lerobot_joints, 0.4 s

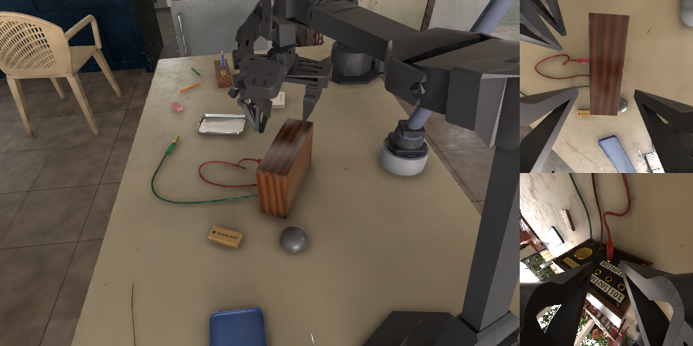R joints 48 24 91 50 48 -150, 327 2 105, -16 68 -71, -25 -73 -64, 32. L joints 61 14 78 1 88 131, 269 94 192, -1 -1 -100, -95 33 0, 66. Camera 266 628 545, 8 -73 -68, -100 -6 -5
{"right_j1.pos": 48.1, "right_j2.pos": 23.9, "right_j3.pos": 91.2, "right_j4.pos": 50.3, "right_j5.pos": 48.0, "right_j6.pos": -150.5, "right_grip.pos": 49, "left_j1.pos": 60.6, "left_j2.pos": 13.6, "left_j3.pos": 78.2, "left_j4.pos": 0.7, "left_j5.pos": 87.6, "left_j6.pos": 131.5, "left_grip.pos": 100}

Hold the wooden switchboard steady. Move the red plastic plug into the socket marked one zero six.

{"right_j1.pos": 48.1, "right_j2.pos": 23.7, "right_j3.pos": 91.2, "right_j4.pos": 50.1, "right_j5.pos": 48.2, "right_j6.pos": -150.3, "right_grip.pos": 49, "left_j1.pos": 60.6, "left_j2.pos": 13.6, "left_j3.pos": 77.6, "left_j4.pos": 0.7, "left_j5.pos": 88.2, "left_j6.pos": 131.5, "left_grip.pos": 100}
